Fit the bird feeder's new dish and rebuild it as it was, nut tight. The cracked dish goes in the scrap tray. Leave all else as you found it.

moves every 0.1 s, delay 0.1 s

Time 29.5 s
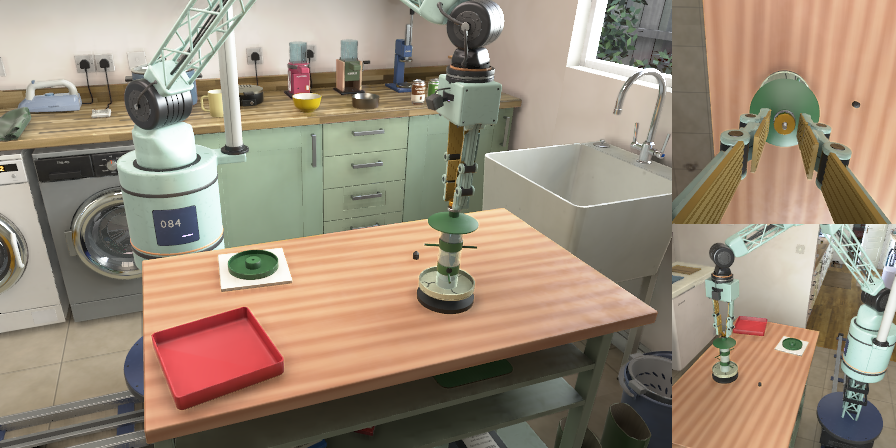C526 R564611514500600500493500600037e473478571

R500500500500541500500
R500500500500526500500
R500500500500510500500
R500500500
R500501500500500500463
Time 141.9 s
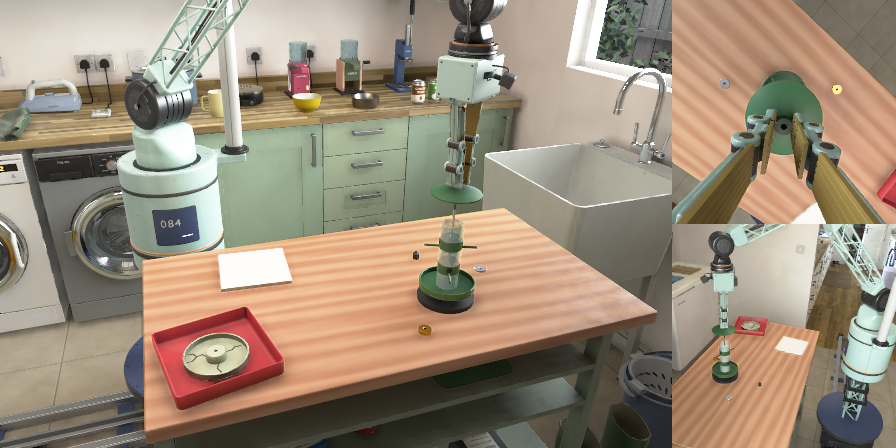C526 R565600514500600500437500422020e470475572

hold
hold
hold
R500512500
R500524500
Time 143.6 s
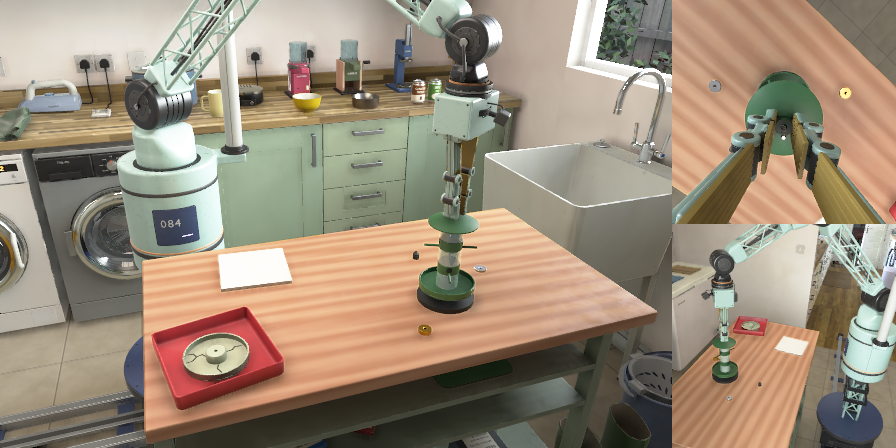C526 R565617514500600500437500422027e474481570

hold
hold
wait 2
R500486501
R501471502
R504456506
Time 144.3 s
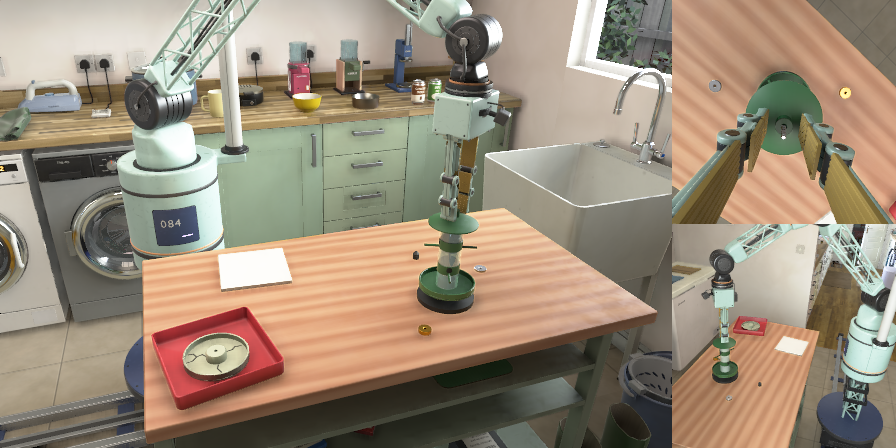C526 R565614514500600500437500422042e473479571

R510455510
R517470519
R524489527500500501514
R529514533
R531529534
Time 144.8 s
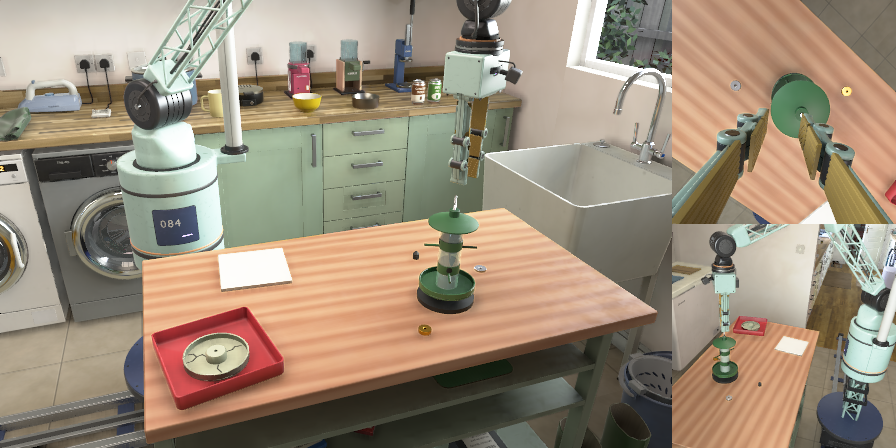C526 R572599523500600500437500422042e476477578

R529539533
R526544529
R522547526
R520550522
R516553519
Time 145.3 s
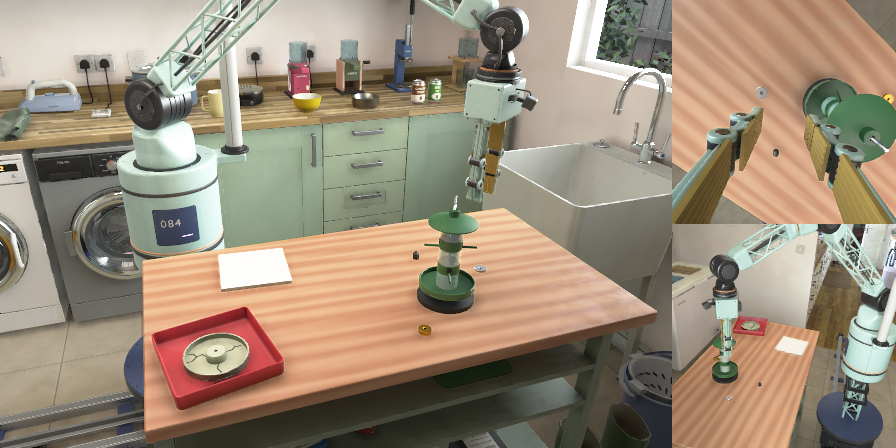C526 R586620538498600500437499422056e489489582

R513555515
R510557512
R509557509
R506557506
R503556504
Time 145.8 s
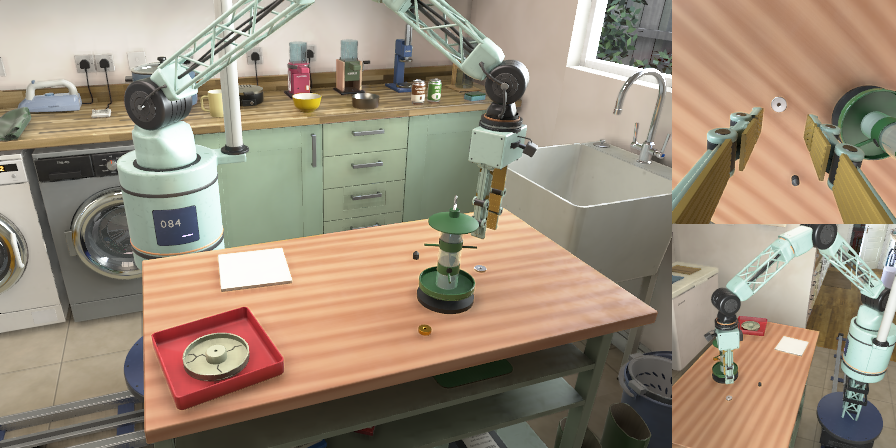C526 R592648545498600500437499422056e500504582

R501547502
R500535501
R500518500
hold
hold
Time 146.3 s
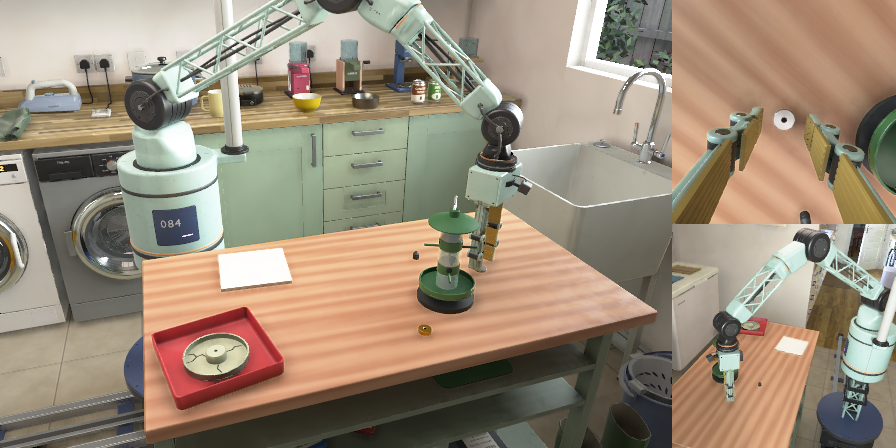C526 R592667546499600500437499422056e505511581

hold
R500507500
R499512500
R500511500
hold
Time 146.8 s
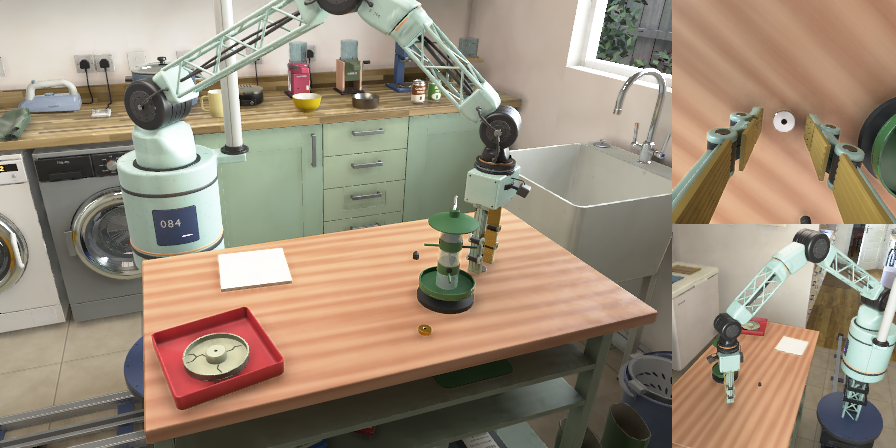C526 R592670546499600500437500422056e506513580

hold
hold
R500500500500500500460
R500500500500500500460
R500500500500500500460
hold
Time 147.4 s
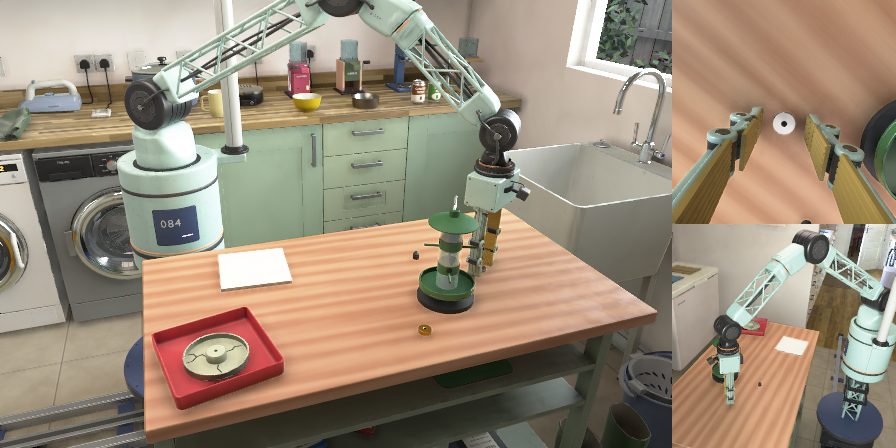C526 R592670546500600500437500422045e506513580

R500500500500500500460
R500500500500500500468
hold
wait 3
R500487500
R499472499
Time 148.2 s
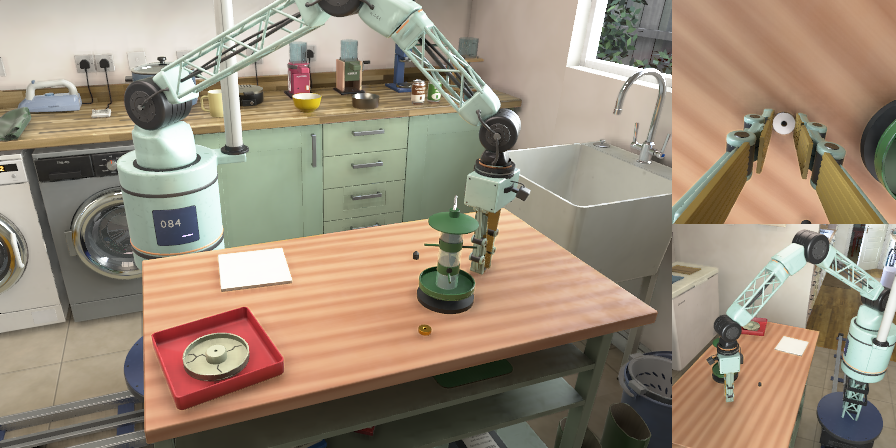C526 R592669546500600500437500422027e505512581

R497455498
R496449495
R493446492
R491445489
R488448486
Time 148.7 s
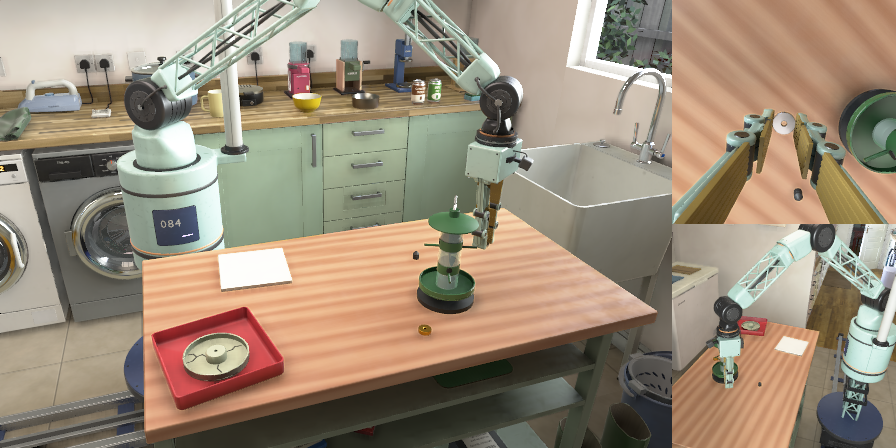C526 R590646544501600499437500422027e496497582

R485448484
R483450481
R480452478
R479454475
R477456473
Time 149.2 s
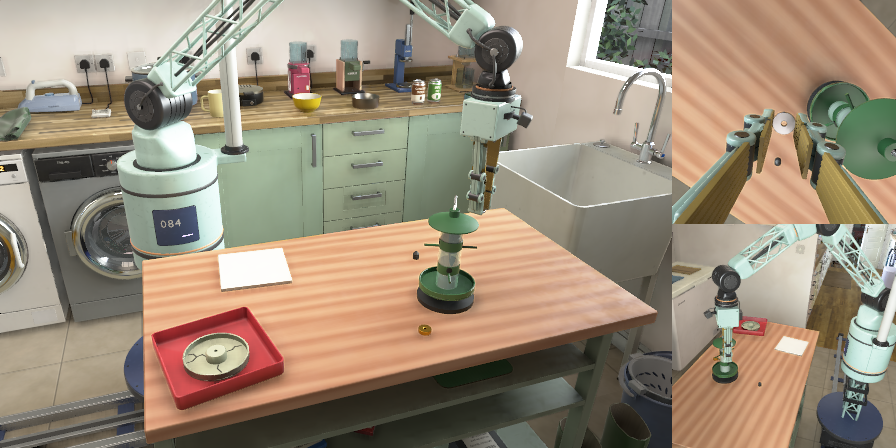C526 R582620534501600500437500422027e483484580

R476458472
R475460471
R474466470
R474474471
R480493477
